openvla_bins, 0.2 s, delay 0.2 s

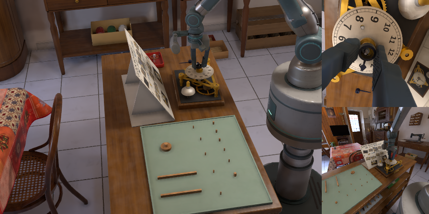R 162 -192 2042, 6 79 61, -99 10 -3, 26. Base. Camera 1242, -5 -79 -61

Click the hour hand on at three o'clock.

130 128 129 128 128 128 0 128 128 128
